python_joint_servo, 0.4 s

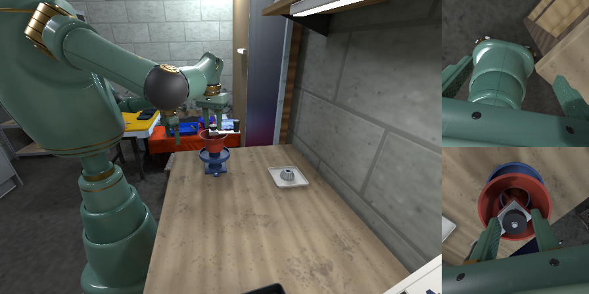R joints 52 57 -57 109 108 -116 55, 415 -304 195, 1 0 -100, -48 88 0, 42. L joints 23 -5 -48 88 61 -132 99, 348 -22 55, 0 0 -100, 0 -100 0, 110. Torso joints 470. Base. Camera 46 -913 473, 49 74 -46, 83 -56 -3
right.servo_j([0.910, 0.991, -0.992, 1.904, 1.887, -2.022, 0.959])
right.gripper.move(0.042)
left.servo_j([0.394, -0.084, -0.838, 1.534, 1.061, -2.311, 1.725])
left.gripper.move(0.110)
torso.move(0.470)
base.move(0.000, 0.000, 0.000)

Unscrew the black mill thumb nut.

right.servo_j([0.975, 1.010, -1.073, 1.900, 1.893, -1.971, 1.812])
left.servo_j([0.393, -0.085, -0.837, 1.536, 1.063, -2.315, 1.727])
